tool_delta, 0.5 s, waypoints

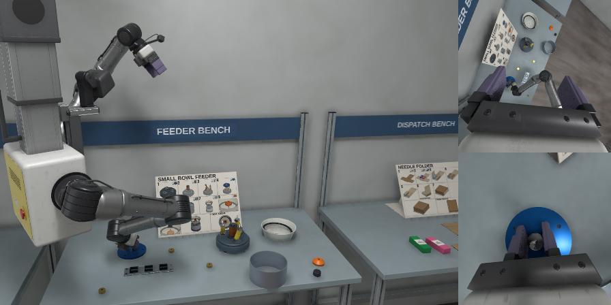R -425 888 1454, 18 75 63, 96 0 -27, 27. L -282 118 1484, 59 80 9, 41 -20 -89, 94. Base. Camera 922, 0 29 96, 100 -2 0

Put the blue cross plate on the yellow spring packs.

R534523475496500505474 B500500500
